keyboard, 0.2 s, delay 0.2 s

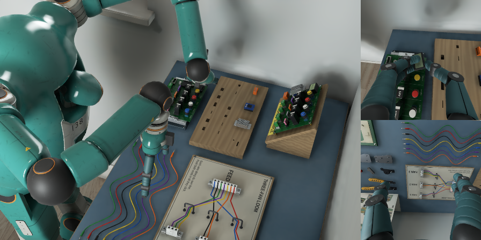R -13 1096 1004, 0 100 0, 24 0 97, 126, tips 0 -75 146, 12 74 147, -12 74 147. L 136 1273 1588, 13 71 70, 96 8 -26, 12, tips 0 15 145, 12 -9 145, -12 -18 147. Base. Camera 1357, 3 68 73, 100 -5 0

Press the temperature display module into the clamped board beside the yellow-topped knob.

L> a1 f5 w2 i1 e6 j4 x12
